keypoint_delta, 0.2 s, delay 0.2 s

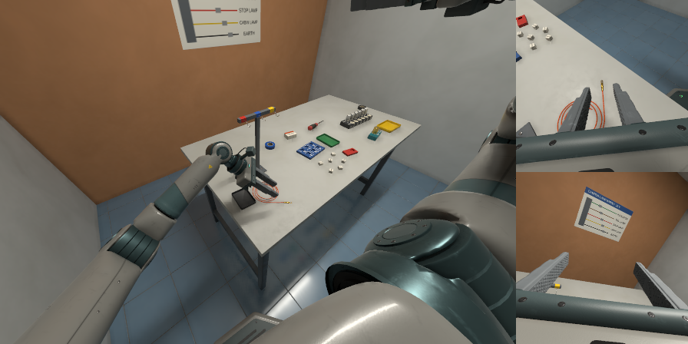R 253 -31 484, -34 7 94, 90 -25 34, 128. L 61 510 450, 73 69 2, 2 1 -100, 44. Camera 608, 0 68 73, 100 0 0

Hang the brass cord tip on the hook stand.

R500500500499500500499499500 L535545512495503493498504493
